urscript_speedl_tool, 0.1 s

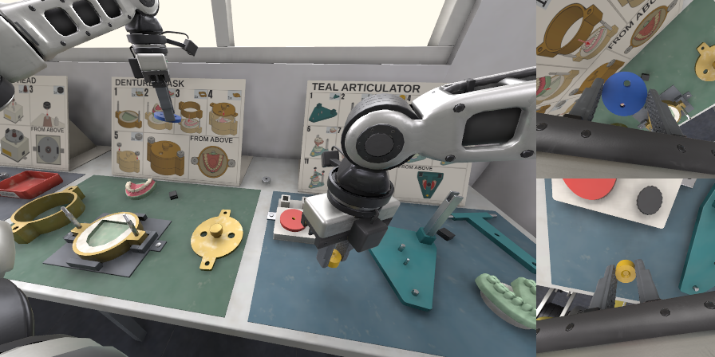R 105 273 176, -1 100 1, 95 1 32, 25. L -246 124 470, 0 100 0, 41 0 -91, 59. Base. Camera 328, 0 57 82, 100 0 0

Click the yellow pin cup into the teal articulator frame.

speedl(in_tool([-0.142, 0.203, -0.041, 0.01, 0.03, 0.19]), a=5) # right
rq_move(254) # right
speedl(in_tool([0.000, 0.000, 0.000, 0.00, 0.00, 0.00]), a=5) # left
rq_move(141) # left
set_base([0.000, 0.000, 0.00])
